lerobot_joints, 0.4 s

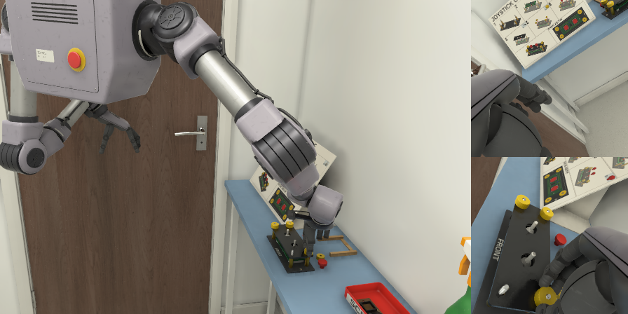R joints -38 54 98 64 -22 -21, 281 -505 863, -1 1 -100, 96 28 -1, 17, tips 12 32 124, 22 62 125, 5 64 126, -12 43 56, -28 40 50. L joints -17 -2 139 25 -94 -39, 320 190 1019, 0 0 -100, -70 72 0, 96, tips 15 12 123, 26 -105 124, 5 -106 125, -16 -106 122, -40 -102 103. Torso joints 615. Base. Camera -721 -684 1484, 87 37 -34, 41 -91 6
{"right_j1.pos": -37.9, "right_j2.pos": 53.6, "right_j3.pos": 98.0, "right_j4.pos": 64.2, "right_j5.pos": -21.8, "right_j6.pos": -20.8, "right_grip.pos": 17, "right_thumb_x.pos": 12.1, "right_thumb_y.pos": 31.6, "right_thumb_z.pos": 123.8, "right_index_x.pos": 21.8, "right_index_y.pos": 62.5, "right_index_z.pos": 124.8, "right_middle_x.pos": 5.0, "right_middle_y.pos": 63.9, "right_middle_z.pos": 125.9, "right_ring_x.pos": -11.8, "right_ring_y.pos": 42.7, "right_ring_z.pos": 55.6, "right_little_x.pos": -27.7, "right_little_y.pos": 40.0, "right_little_z.pos": 50.5, "left_j1.pos": -17.3, "left_j2.pos": -1.6, "left_j3.pos": 139.2, "left_j4.pos": 24.8, "left_j5.pos": -94.2, "left_j6.pos": -38.6, "left_grip.pos": 100, "left_thumb_x.pos": 15.0, "left_thumb_y.pos": 12.0, "left_thumb_z.pos": 123.1, "left_index_x.pos": 25.9, "left_index_y.pos": -105.4, "left_index_z.pos": 124.4, "left_middle_x.pos": 5.0, "left_middle_y.pos": -106.2, "left_middle_z.pos": 125.3, "left_ring_x.pos": -16.1, "left_ring_y.pos": -106.4, "left_ring_z.pos": 121.7, "left_little_x.pos": -39.7, "left_little_y.pos": -102.0, "left_little_z.pos": 103.2, "t1.pos": 614.7, "forward.pos": 0.0, "left.pos": 0.0, "turn_left.pos": 0.0}

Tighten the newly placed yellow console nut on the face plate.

{"right_j1.pos": -39.0, "right_j2.pos": 47.4, "right_j3.pos": 98.8, "right_j4.pos": 33.9, "right_j5.pos": -20.8, "right_j6.pos": 12.8, "right_grip.pos": 2, "right_thumb_x.pos": 19.1, "right_thumb_y.pos": 54.6, "right_thumb_z.pos": 115.8, "right_index_x.pos": 20.8, "right_index_y.pos": 51.4, "right_index_z.pos": 121.8, "right_middle_x.pos": 5.0, "right_middle_y.pos": 49.9, "right_middle_z.pos": 119.9, "right_ring_x.pos": -11.6, "right_ring_y.pos": 42.4, "right_ring_z.pos": 55.7, "right_little_x.pos": -27.3, "right_little_y.pos": 39.3, "right_little_z.pos": 50.8, "left_j1.pos": -17.4, "left_j2.pos": -1.8, "left_j3.pos": 139.2, "left_j4.pos": 24.6, "left_j5.pos": -94.3, "left_j6.pos": -38.7, "left_grip.pos": 100, "left_thumb_x.pos": 15.0, "left_thumb_y.pos": 12.0, "left_thumb_z.pos": 123.1, "left_index_x.pos": 25.9, "left_index_y.pos": -105.4, "left_index_z.pos": 124.4, "left_middle_x.pos": 5.0, "left_middle_y.pos": -106.2, "left_middle_z.pos": 125.3, "left_ring_x.pos": -16.1, "left_ring_y.pos": -106.4, "left_ring_z.pos": 121.7, "left_little_x.pos": -39.7, "left_little_y.pos": -102.0, "left_little_z.pos": 103.2, "t1.pos": 614.9, "forward.pos": 0.0, "left.pos": -0.1, "turn_left.pos": 0.0}
